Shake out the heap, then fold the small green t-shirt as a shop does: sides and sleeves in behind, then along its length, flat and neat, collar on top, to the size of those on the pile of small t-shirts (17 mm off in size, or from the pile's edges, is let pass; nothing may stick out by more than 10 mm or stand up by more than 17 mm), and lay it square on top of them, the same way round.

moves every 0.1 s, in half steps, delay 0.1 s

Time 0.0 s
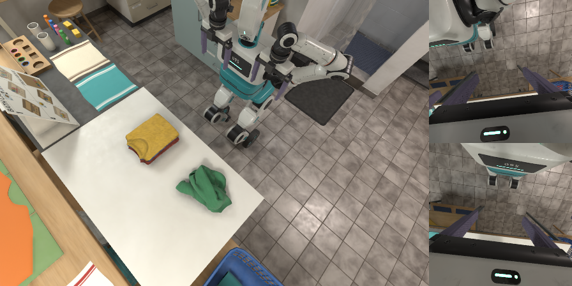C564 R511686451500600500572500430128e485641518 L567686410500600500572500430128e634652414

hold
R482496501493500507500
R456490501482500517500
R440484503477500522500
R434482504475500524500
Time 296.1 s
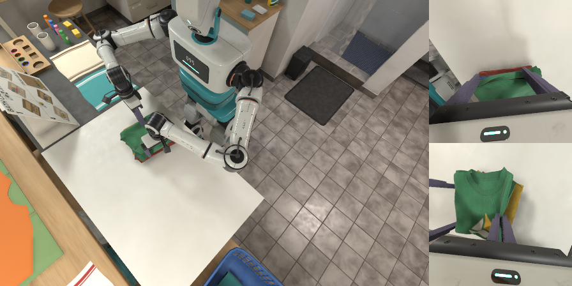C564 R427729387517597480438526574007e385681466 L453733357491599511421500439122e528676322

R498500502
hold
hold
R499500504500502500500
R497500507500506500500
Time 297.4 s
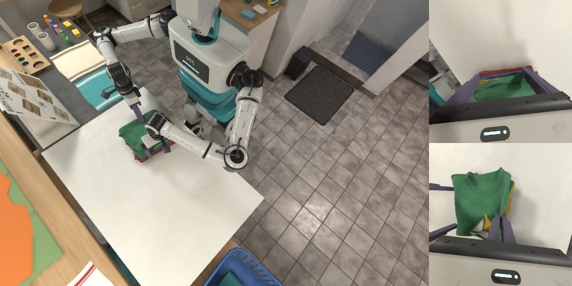C564 R425729391515597479444526579007e384681471 L453733357491599511421500439122e528676322

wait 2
R497500505500500500508
R495502507500500500518
R495504509
R495504509500500500525
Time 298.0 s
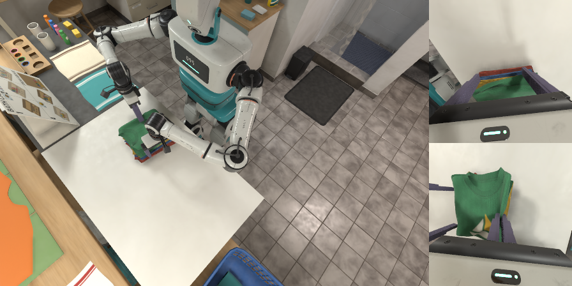C564 R425729392515597479445526579007e383681472 L453733357491599511421500439122e528676322

R495502507
R495502507500500500507
R495502507
R495500507500500500508
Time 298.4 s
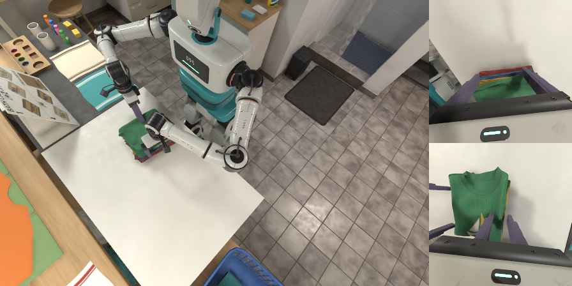C564 R423730393515597479445526579039e383681475 L453733357491599511421500439122e528676322

R495500507
R497500507502500500504 L500498500
R497494507 L504496497
R495486505500500500506 L507492493
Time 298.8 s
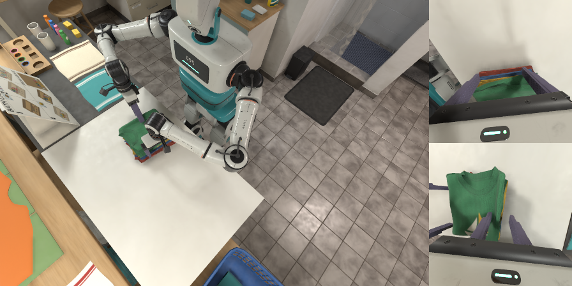C564 R422730395515597479445526579051e383681476 L453732357491599511421500439122e528676322

R495482505 L509490491
R497480505500500500514 L509488493
R495470497 L507476495503500504500
R496462488502498498515 L505462495503500506500
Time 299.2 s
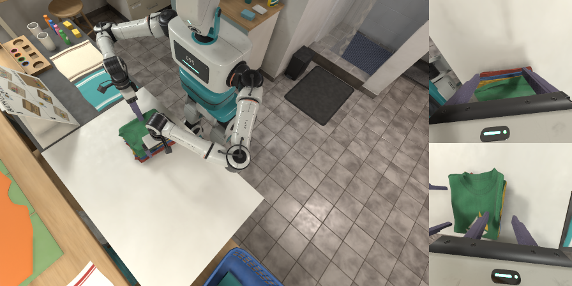C564 R422726396515597479445526579071e383679477 L455730356491599511421500439122e530675322

R498458484504496497500 L505454495505500507500
R498458484504496497514 L506454497505500507500
R498458484502496498500 L504456497505500507500
R498460486502496498500 L504458497505500507500
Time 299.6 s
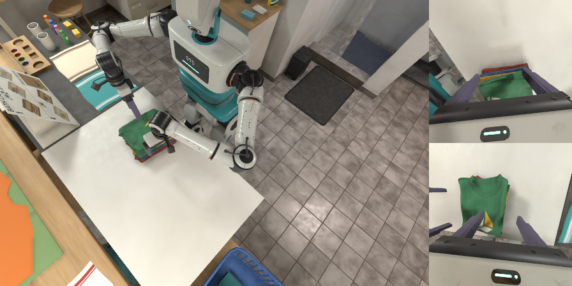C564 R421717393517597481443525578100e382675472 L456721355486598514421498439122e535672321

R499476492 L502474500
R500492498
hold
L500500500
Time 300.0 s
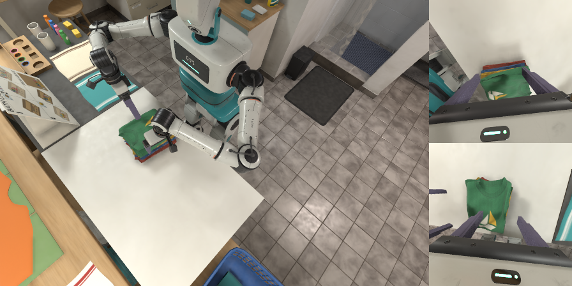C564 R421712391518597482442525578100e383673469 L457715355483597517421496439122e537670320

R500500500500498500500 L500500500500500500497
R502502500498488502500 L498500502
R504504499497476505500 L495500507
R504504501497470507500 L495500509
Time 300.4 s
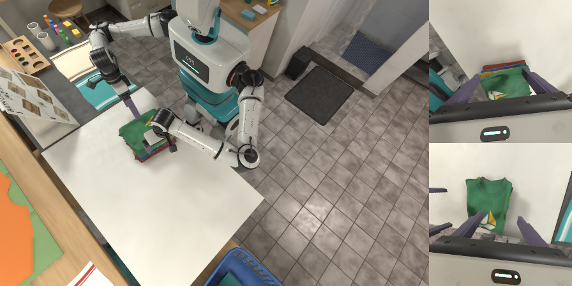C564 R421712391518597482439525575100e383673469 L456715355483597517421496439120e537670320

R504504501497468507500 L495500509500500498497
R504504499495468507500 L496500511
R502504500495470507500 L496500511
R502502502495470507500 L495500509498500500500
